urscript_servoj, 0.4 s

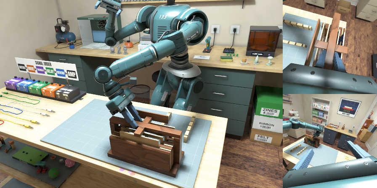R joints 55 37 -3 139 -99 83 -4, 376 -114 1302, 58 78 -23, 79 -46 41, 110. L joints 91 39 -109 48 -101 101 135, 528 484 966, -34 45 -82, 80 60 0, 26. Torso joints 433. Base. Camera 787 1057 1402, -40 -79 -46, -88 48 -6
servoj([0.9582, 0.6392, -0.0534, 2.4177, -1.7326, 1.4499, -0.0666]) # right
rq_move(0) # right
servoj([1.5806, 0.6728, -1.9074, 0.8312, -1.7657, 1.7598, 2.3523]) # left
rq_move(196) # left
set_torso([0.433])
set_base([0.000, 0.000, 0.0000])

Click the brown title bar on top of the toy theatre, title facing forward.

servoj([0.9559, 0.6388, -0.0536, 2.4186, -1.7341, 1.4488, -0.0676]) # right
servoj([1.5788, 0.6680, -1.9062, 0.8236, -1.7662, 1.7601, 2.3495]) # left
rq_move(161) # left
set_base([0.000, 0.000, 0.0003])
